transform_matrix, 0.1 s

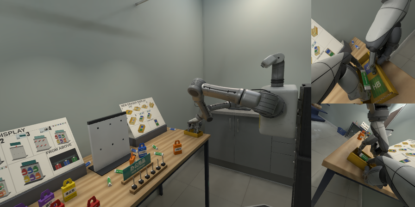R 644 -131 -5, 4 20 -98, 18 96 21, 0, tips 27 85 102, 31 119 130, 5 43 70, -10 41 64. L 641 -28 28, 3 17 -98, -99 12 -1, 42, tips 12 -11 134, 17 -89 136, 7 -48 67, -11 -47 60. Base. Camera 5 1235 553, 62 -76 -17, -78 -62 -7
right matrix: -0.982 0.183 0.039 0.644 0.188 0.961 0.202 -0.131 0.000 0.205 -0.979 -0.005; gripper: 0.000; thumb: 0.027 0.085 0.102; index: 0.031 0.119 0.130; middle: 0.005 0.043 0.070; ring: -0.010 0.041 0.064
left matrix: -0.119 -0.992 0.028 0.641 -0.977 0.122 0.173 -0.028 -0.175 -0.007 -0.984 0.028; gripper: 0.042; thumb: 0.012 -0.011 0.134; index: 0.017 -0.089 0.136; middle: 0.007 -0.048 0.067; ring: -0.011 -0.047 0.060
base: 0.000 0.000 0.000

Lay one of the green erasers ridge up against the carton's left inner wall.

right matrix: -0.982 0.184 0.037 0.643 0.188 0.964 0.187 -0.132 -0.001 0.191 -0.982 -0.008; thumb: 0.027 0.085 0.103; index: 0.031 0.112 0.133; middle: 0.006 0.043 0.070; ring: -0.010 0.041 0.063
left matrix: -0.119 -0.992 0.030 0.641 -0.977 0.123 0.172 -0.028 -0.174 -0.009 -0.985 0.018; gripper: 0.026; thumb: 0.010 -0.022 0.133; index: 0.017 -0.078 0.134
